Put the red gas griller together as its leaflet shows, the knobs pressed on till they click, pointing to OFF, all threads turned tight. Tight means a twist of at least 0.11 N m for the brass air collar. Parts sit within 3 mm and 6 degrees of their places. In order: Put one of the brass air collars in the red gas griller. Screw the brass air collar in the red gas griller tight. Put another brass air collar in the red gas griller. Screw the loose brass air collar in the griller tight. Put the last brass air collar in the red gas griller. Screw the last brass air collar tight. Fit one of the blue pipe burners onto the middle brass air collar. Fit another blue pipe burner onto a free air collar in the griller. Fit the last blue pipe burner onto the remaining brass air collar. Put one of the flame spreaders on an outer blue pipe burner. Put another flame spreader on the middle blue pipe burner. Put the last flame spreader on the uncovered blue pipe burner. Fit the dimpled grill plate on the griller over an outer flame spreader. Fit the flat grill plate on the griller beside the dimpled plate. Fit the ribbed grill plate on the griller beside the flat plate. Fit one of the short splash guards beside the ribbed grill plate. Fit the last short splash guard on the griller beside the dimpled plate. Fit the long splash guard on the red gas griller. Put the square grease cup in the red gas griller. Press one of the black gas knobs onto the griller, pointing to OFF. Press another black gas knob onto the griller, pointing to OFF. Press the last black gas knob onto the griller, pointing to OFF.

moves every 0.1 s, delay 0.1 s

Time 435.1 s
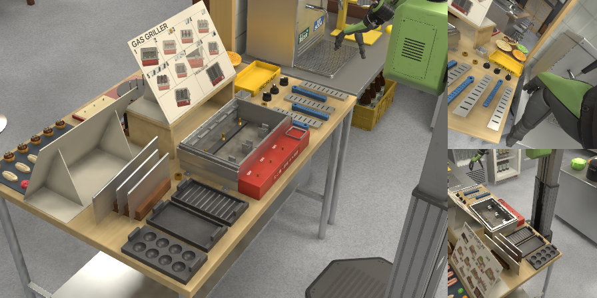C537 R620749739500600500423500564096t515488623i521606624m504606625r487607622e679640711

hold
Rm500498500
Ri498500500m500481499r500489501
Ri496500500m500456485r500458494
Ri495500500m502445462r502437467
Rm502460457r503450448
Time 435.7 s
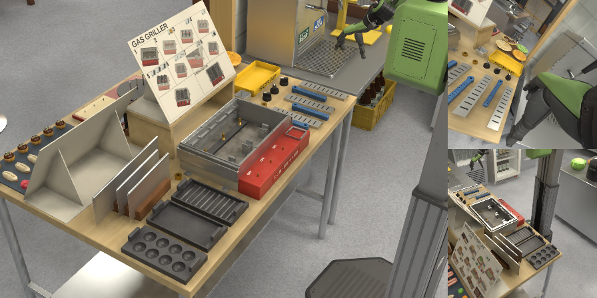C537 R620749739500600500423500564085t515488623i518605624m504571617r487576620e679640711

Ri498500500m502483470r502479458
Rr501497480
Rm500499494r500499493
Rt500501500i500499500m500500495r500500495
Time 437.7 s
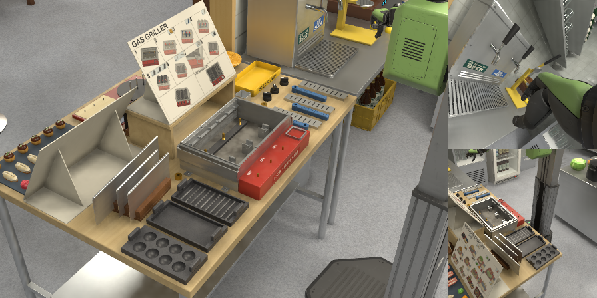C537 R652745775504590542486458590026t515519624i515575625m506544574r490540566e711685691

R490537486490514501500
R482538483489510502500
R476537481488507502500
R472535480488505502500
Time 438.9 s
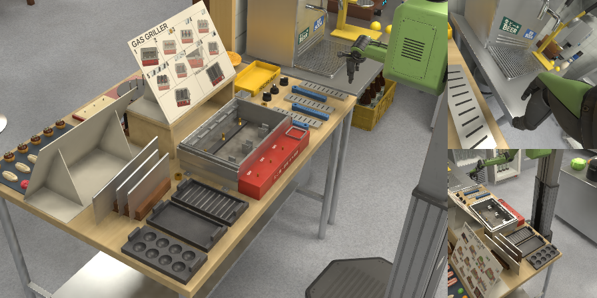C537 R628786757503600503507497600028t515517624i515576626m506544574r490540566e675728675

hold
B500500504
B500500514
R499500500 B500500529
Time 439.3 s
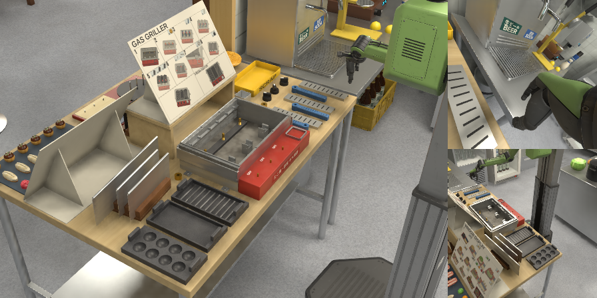C537 R627786756503600503506497600028t515517624i515576626m506544574r490540566e675728676

R498500500 B500500543
B500500555
B500500564
R499499499 B500500571
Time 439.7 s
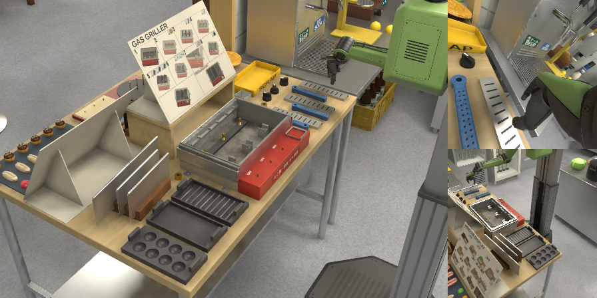C537 R608787754502600503495497600028t515517624i515576626m506544574r490540566e664728678

B500500575
B500500576
B500500574
R500500500 B500500570
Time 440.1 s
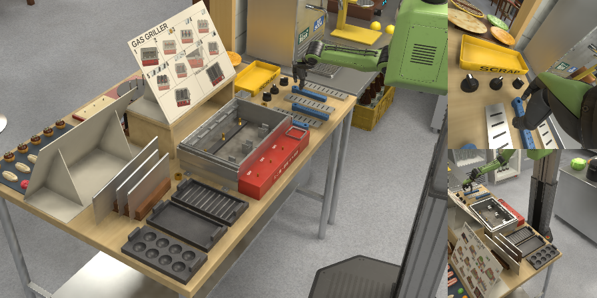C537 R569786740501600503471497596028t515517624i515576626m506544574r490540566e644728681

B500500563
B500500553
B500500540
R501500500 B500500527
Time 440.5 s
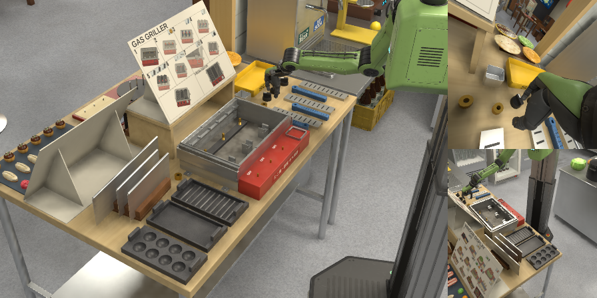C537 R544786725501600503455497589028t515517624i515576626m506544574r490540566e626728679

B500500513
R502500501
hold
hold
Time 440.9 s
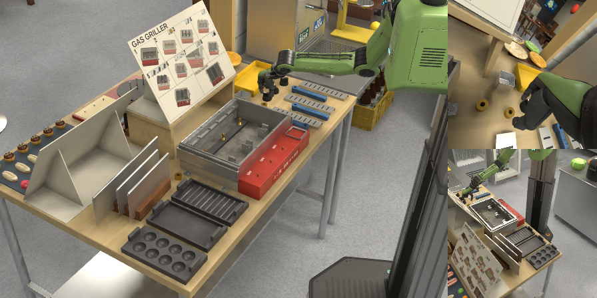C537 R539786721501600504452497588028t515517624i515576626m506544574r490540566e622728678

hold
hold
R498512498498500500500
R496523497497499501500
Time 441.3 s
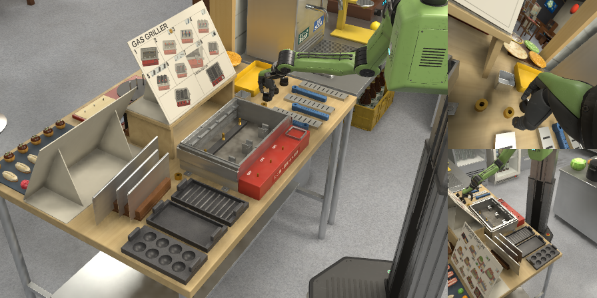C537 R539787721501600504452497588028t515517624i515576626m506544574r490540566e622728678

R496526497497498501500
R498520498498498500500t500504500i500495500
R499513499499498500500t500512500i500488500
R500506500i500488500
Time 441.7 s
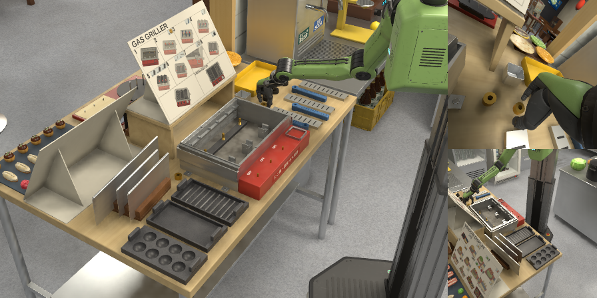C537 R538797720500600500450500587024t515519624i515574626m506544574r490540566e619729675

Rt500511500i501488500
Rt500508500i501494500
Rt500502499i501494498
Rt501509496i502486495m500500498r500500497
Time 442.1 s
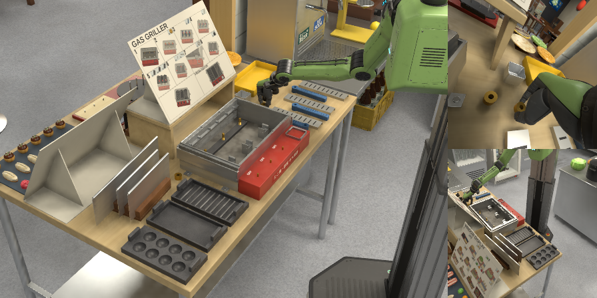C537 R538797720500600500449500586011t515529625i515565627m506544574r490540566e618729675

Rt501517494i503479492m500500497
Rt502521493m500500497r500500497
Rt502522493i503480493m500500497r500500497
Rm500500497
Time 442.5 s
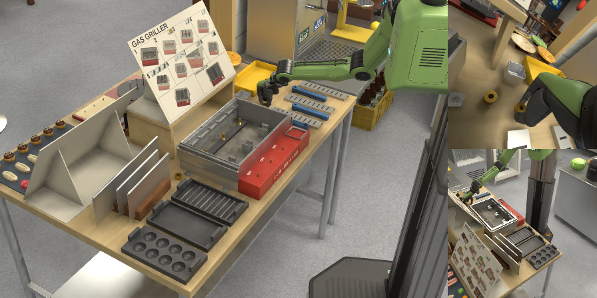C537 R538798720500600500449500586010t515528624i515562625m506544571r490540563e618729675

Rm500500497r500500497
Rm500500497r500501497
R499499500
Rm500500497r500501497
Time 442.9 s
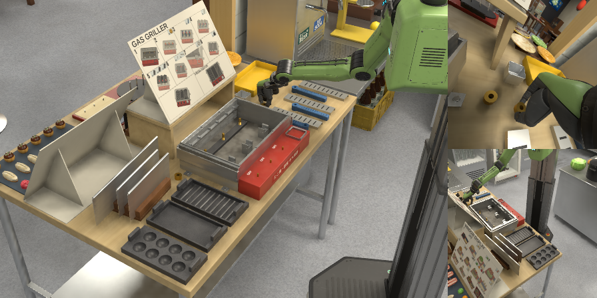C537 R538797720500600500449500586010t515528624i515563625m507544567r490541559e618729675

hold
R500500499m500500497r500501498
R501492499500501500500
R503477500501503500500
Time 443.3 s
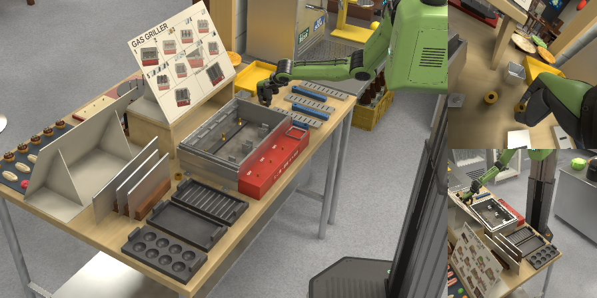C537 R538797720500600500450500586010t515528624i515563625m507544564r490542556e618729675

R508466502501508499500m500501499r500501500
R513464503500514498500
R517470504499517498500
R517476505499519498500
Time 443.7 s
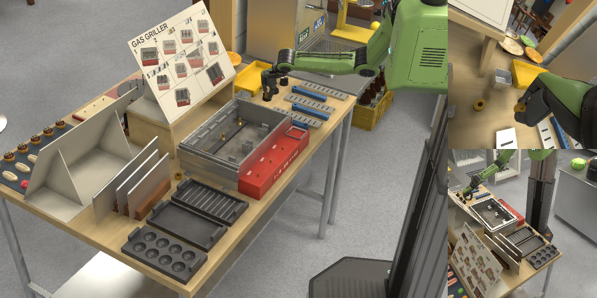C537 R541786721501600501460500592010t515528624i515563625m507545563r490543556e622728678

R518483505499519498500
R518486504499519498500
R519489504500519499500
R518490505500519499500
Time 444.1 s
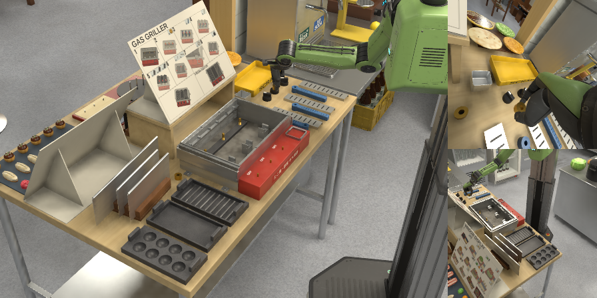C537 R550777723504600499490501599010t515528624i515563625m507545563r490543556e624726682

R518491505501519499500
R518491504501519500500
R519491504502519500500
R518491504503519500500
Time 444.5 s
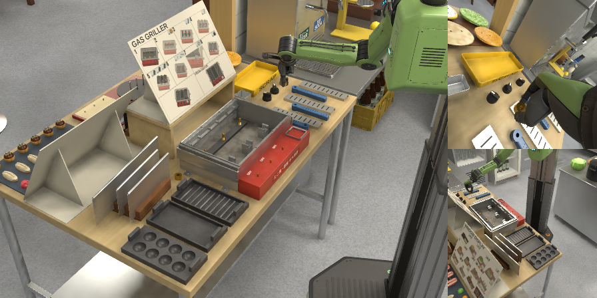C537 R557773724503600499518500598010t515528624i515563625m507545563r490543556e624724684

R518490504503519501500
R518490503504519501500
R519488504505518500500
R518486504505518500500
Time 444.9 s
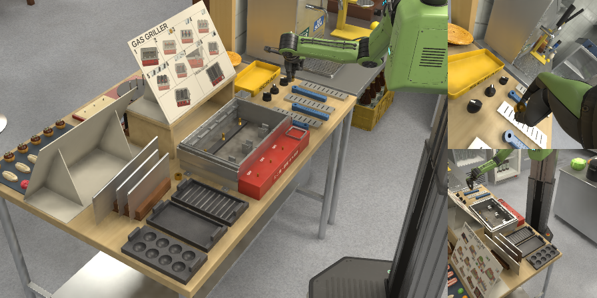C537 R565769726502600504544495590010t515528624i515563625m507545563r490543556e625723685

R514489503504514500500
R507494501502507500500
hold
hold
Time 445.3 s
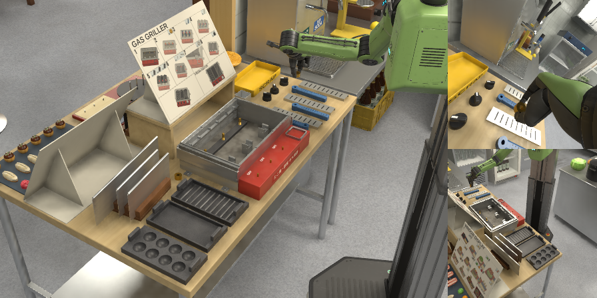C537 R569766727503600509558491581010t515528624i515563625m507545563r490543556e626721687

hold
R500500500500500500500 B500500504
B500500514
B500500530
R499499499 B500500545
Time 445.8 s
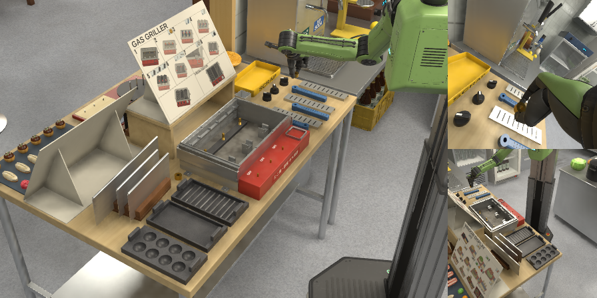C537 R566766726503600509556491583010t515528624i515563625m507545563r490543556e624721687

B500500557
R499499499 B500500566
B500500572
R500500499 B500500575
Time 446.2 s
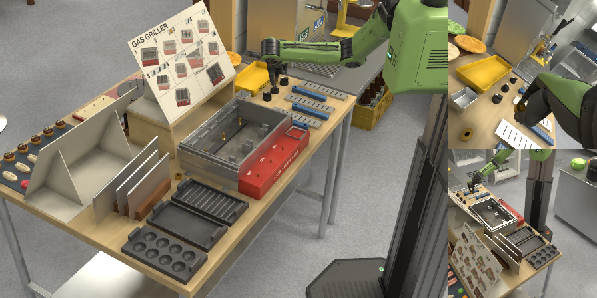C537 R546766713502600509543491590010t515528624i515563625m507545563r490543556e609721683

B500500574
B500500568
B500500559
B500500548
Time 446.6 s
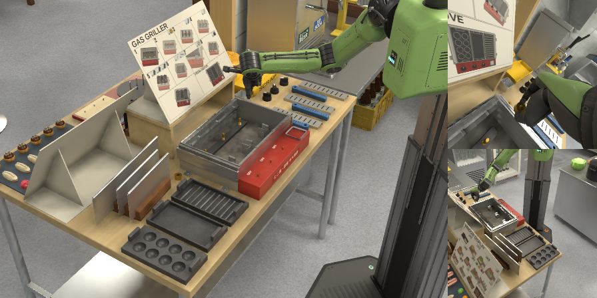C537 R522766689500600509523491597010t515528624i515563625m507545563r490543556e589721673

B500500535
B500500519
R500500501
R501500501
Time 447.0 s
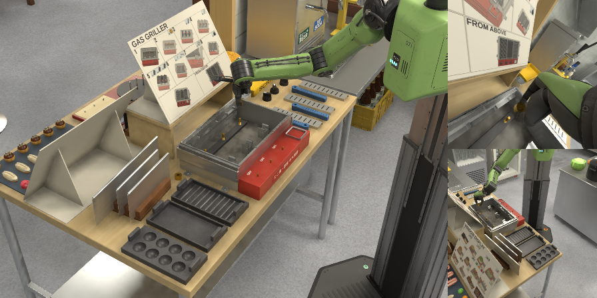C537 R511766675499600509512491599010t515528624i515563625m507545563r490543556e580721666

hold
hold
hold
R501517501498502499500
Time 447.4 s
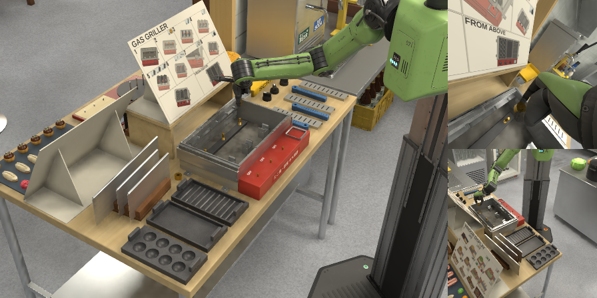C537 R512766675499600509512491599010t515528624i515563625m507545563r490543556e581721667

R502534502497503498500t503521494
R502538502496502499500
R501530501497500500500
R501518500
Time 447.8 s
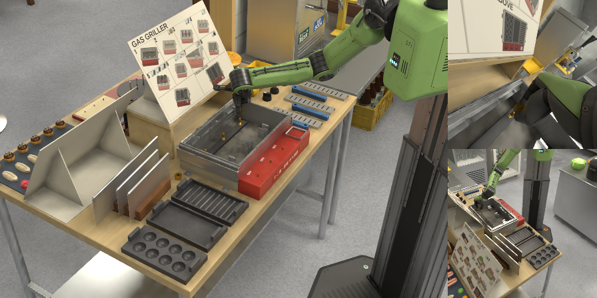C537 R512778676501600505515495599010t516529624i515563625m507545563r490543556e581724663

R501508500
R501504500500500500500
R500504500499500500500
R500504499
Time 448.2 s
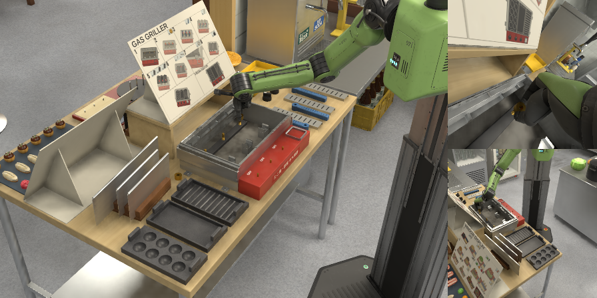C537 R513782676501600503515496599010t516529624i515563625m507545563r490543556e581725662

R500504499
hold
hold
hold
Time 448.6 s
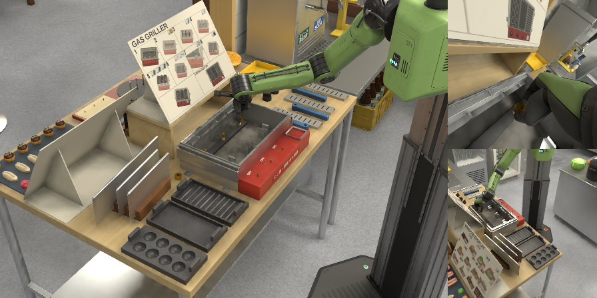C537 R513784676501600503515497599010t516529624i515563626m507545563r490543556e581725662

R500504500t501523492i504476491
R500508500499500501500t501524491i504475490
R500511500
R500510500499500500500t501518494i503481493
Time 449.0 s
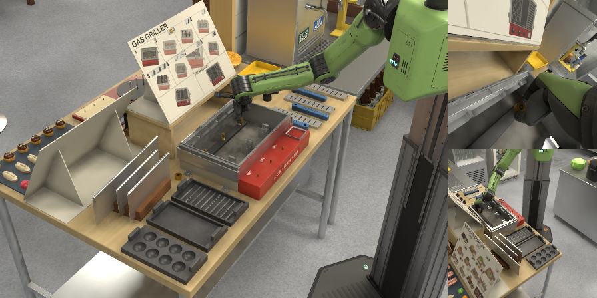C537 R513786676500600502515498599010t516529624i515563625m507545563r490543556e582725661

R500506500t501506498i501493498
Rt500499500i500501500
Rt501498500i500502500
Rt500496500i500502500
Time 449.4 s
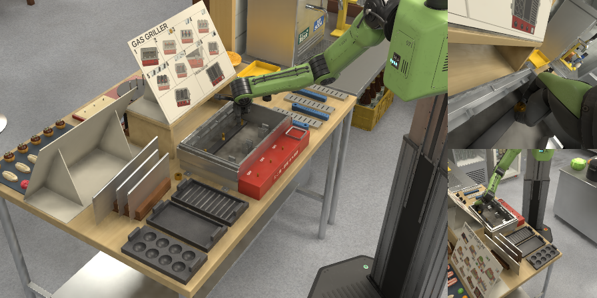C537 R513788676500600501515499599012t516528624i515565626m507545563r490543556e581726661

Rt500496500i500503500
Rt499495500i500506499m500498503r500498504
Ri500505500m500498507r500499505
Ri500503500m500499509r500499505
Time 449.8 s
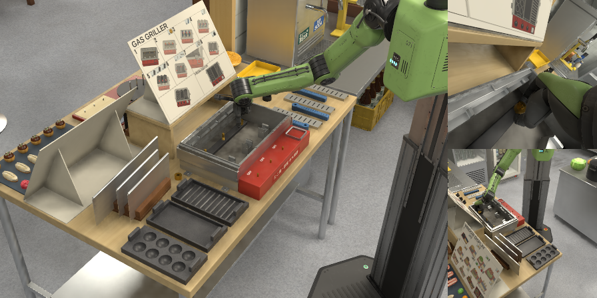C537 R513788676500600501515499599019t516523624i515570625m507544565r490542558e581726660

Rr500499505
R500500499500501500500i500499500m499501504r500499504
R498500499500506500500r500499504
R496501499500511500500m500500502
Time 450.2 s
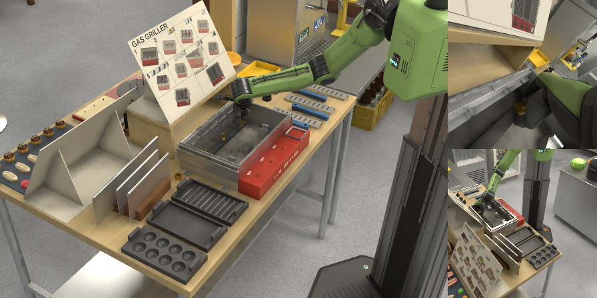C537 R513788676500600501516499599021t515522624i515572626m506544573r490541564e581726660

R495501499500514500500
R495501498500514500500m500500501
R495500494499509500500
R497499490
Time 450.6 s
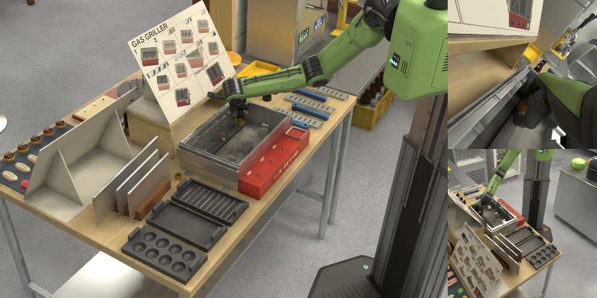C537 R511789675500600500535500594021t515522624i515572626m506543574r490540566e575725656

R504499489
R511500489i500495499
R511500486i500491499
R506499484499500501500i500489499
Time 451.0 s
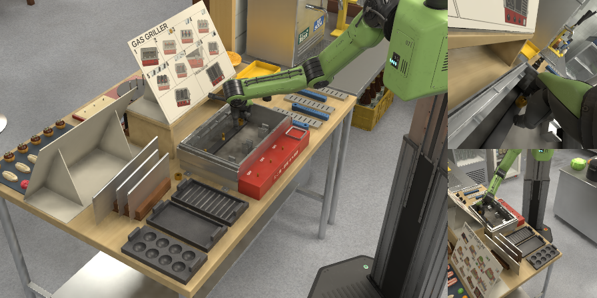C537 R513789672500600500536500593024t515522624i515578626m506543574r490540566e576726655

R497499483498500501500i501488498
R492499485497500501500i502488498
R498499489i502490498
R510501496501499500500i501498500
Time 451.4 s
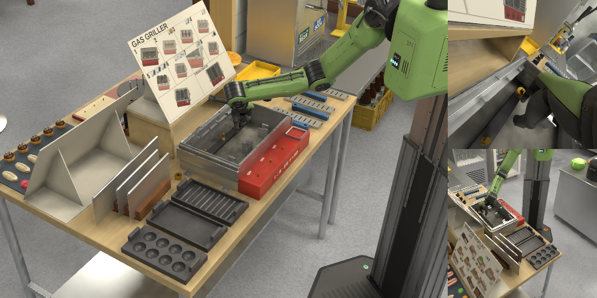C537 R512788666499600497536503593019t515522624i515568624m506543574r490540566e576727653

R515501512503499499500i500504501
R510501527505499498500i499505501
R493501527
R478500518500500500500
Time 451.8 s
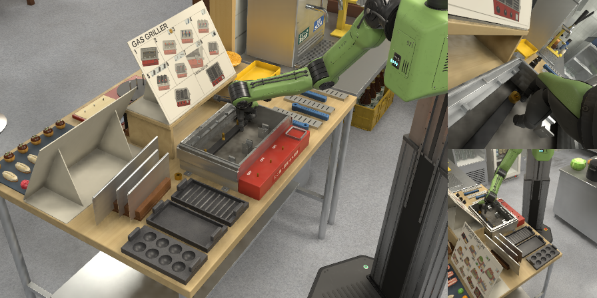C537 R517789672501600502535498594020t515522624i515570625m506543574r490540566e580728656

R479499504498500501500
R491499493498500501500
R505499489i500499500
R512499489500500500500i501495500
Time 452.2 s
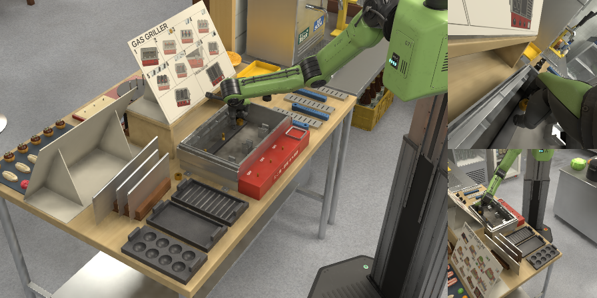C537 R510788674500600499535501594024t515522624i515577626m506543574r490540566e574725655

R512500487i500491500
R505499484499500501500i500489499
R498499483498500501500i501488499
R493499484497500502500i502486498
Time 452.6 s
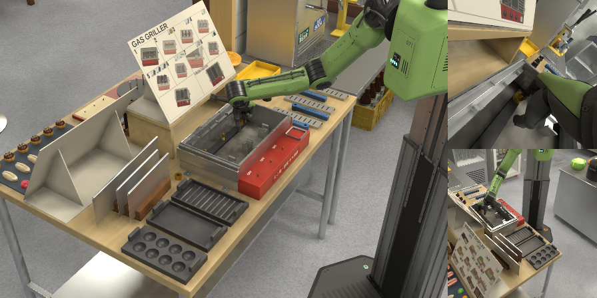C537 R514788669500600499535501593024t515522624i514578626m506543574r490540566e577727655

R498499487498500501500i502487498
R508501494500500500500i501494499
R515502512503500498500i500503501
R511501527505499498500i500505501
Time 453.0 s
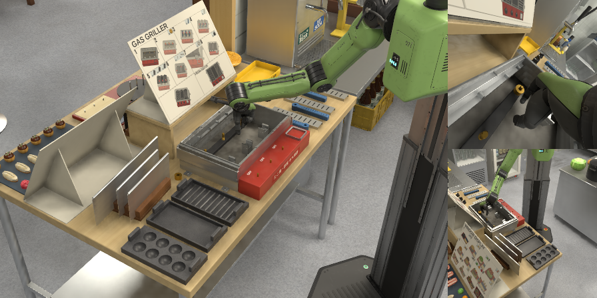C537 R515789665499600498536502593018t515522624i516566624m506543574r490540566e578728653

R494500528i500505501
R478500518500500500500i499503500
R479499504498501501500
R491499493
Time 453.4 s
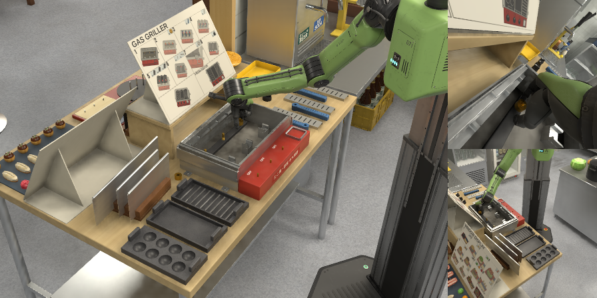C537 R512789675501600501535499594021t515522624i516571626m506543574r490540566e576726656

R504499489
R512499489i500495500
R512500487500500500500i500491499
R506500484499500500500i500489499
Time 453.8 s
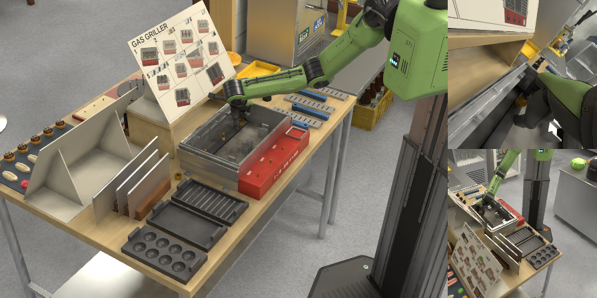C537 R512788673500600500536500593024t515522624i515579626m506543574r490540566e576726655

R498499483498500501500i501488499
R491499484497500502500i502487498
R491499490i503487498
Ri502494499
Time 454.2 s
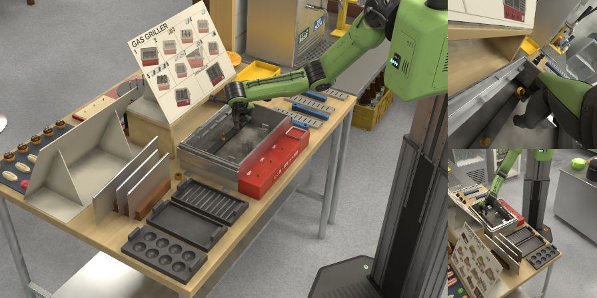C537 R512788666498600497536503593019t515522624i515568625m506543574r490540566e577727653

Ri500503501
Ri499506501
Ri499506501
Ri499506501
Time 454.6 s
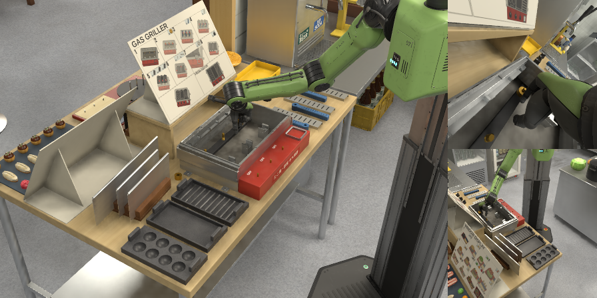C537 R511788666498600497536504593019t515522624i516567625m506543574r490540566e576727652

R504501500i499505501
R511501497501500499500i499505500
R515501505502500499500i499505500
R514501520504499498500i500501500
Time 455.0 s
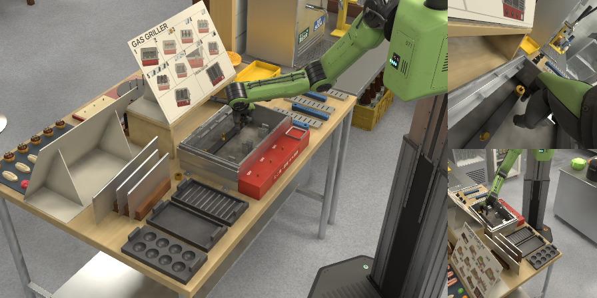C537 R514788665499600498536503593021t515522624i515572625m506543574r490540566e578728653

R502501528504499498500i500499500
R484500524501500499500i500498500
R477499511499501501500
R484498497498500501500
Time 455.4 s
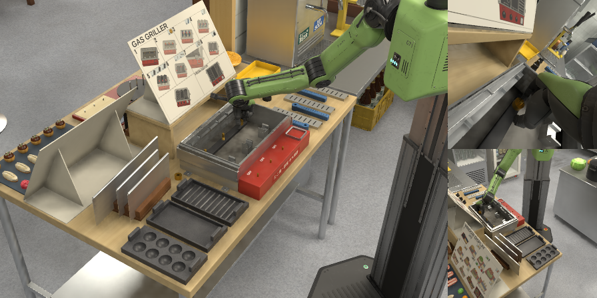C537 R514789674501600501535499594021t515522624i515573625m506543574r490540566e577726656

R498499490
R509499490i500496500
R512500489i500492499
R509500485i500490499
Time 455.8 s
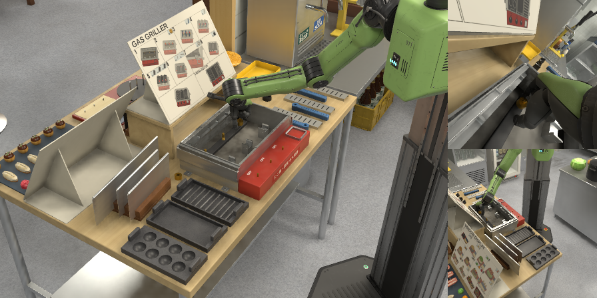C537 R511788673500600500535500594025t515522624i515579626m506543574r490540566e575726655

R502500483498501501500i501488498
R494499483497501501500i501487498
R494499486i502487498
R503499490
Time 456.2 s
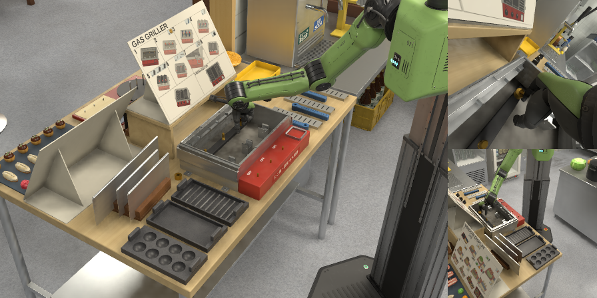C537 R513788667499600498536502593022t515522624i514573625m506543574r490540566e577727653

R513501503502499499500i500501501
R515501521504499498500i500505501
R503501529504499499500
R485501524501500500500i500503500
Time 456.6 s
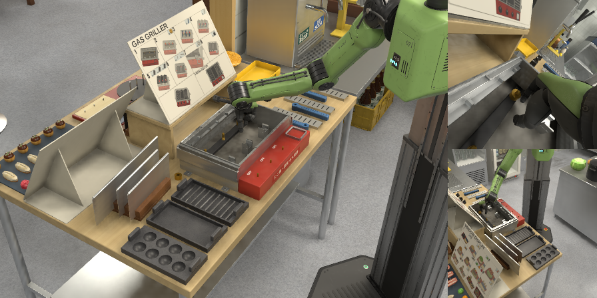C537 R516788669500600500535500594019t515522624i516568625m506543574r490540566e579728655

R477499511
R484498497498500501500i499501500
R498499490
R510499490
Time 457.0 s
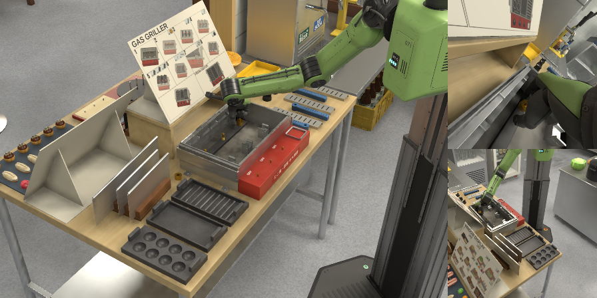C537 R510788674500600500535500594023t515522624i515576626m506543574r490540566e574725655

R513500489i500493500
R509500485i500490500
R502500483498501500500i500489499
R494500483497501501500i501487499
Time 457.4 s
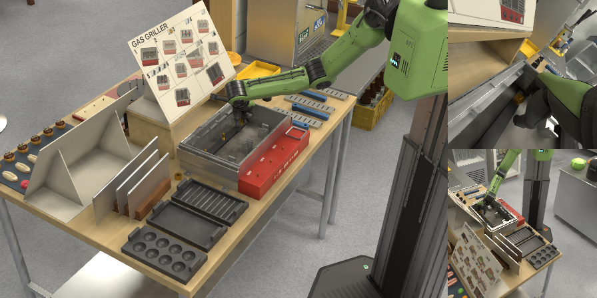C537 R514788670500600499535501594024t515522624i514578626m506543574r490540566e577727655

R494499486i502487498
R503499490
R513501502502499499500i501499500
R515502521504499498500i500504501
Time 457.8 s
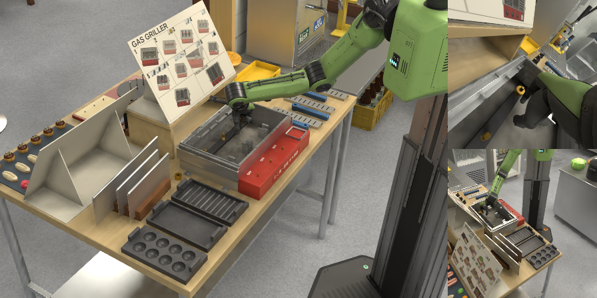C537 R514788665499600498536503593018t515522624i516566624m506543574r490540566e577728653

R503501529504499498500i500505501
R485500524501500499500i499503500
R477499510499500501500
R484499498498500501500
